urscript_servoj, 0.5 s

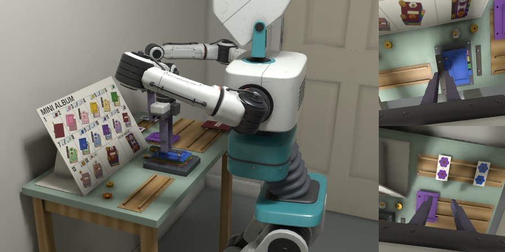R joints 90 45 -86 86 90 -94 45, 523 -267 70, 0 0 -100, -8 -100 0, 52. L joints 112 18 -107 112 -73 74 -98, 360 33 79, 0 1 -100, -10 -100 -1, 17. Torso joints 295. Base. Camera -188 1409 728, 30 -88 -36, -95 -32 0
servoj([1.5667, 0.7885, -1.4993, 1.4960, 1.5672, -1.6389, 0.7888]) # right
rq_move(151) # right
servoj([1.9577, 0.3186, -1.8665, 1.9500, -1.2792, 1.2953, -1.7048]) # left
rq_move(221) # left
set_torso([0.295])
set_base([0.000, 0.000, 0.0000])

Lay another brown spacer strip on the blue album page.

servoj([1.5734, 0.7303, -1.5271, 1.0074, 1.5463, -1.6070, 0.3575]) # right
servoj([1.9324, 0.2575, -1.8661, 1.9103, -1.2959, 1.2762, -1.6734]) # left
rq_move(228) # left
set_base([0.000, 0.000, -0.0001])
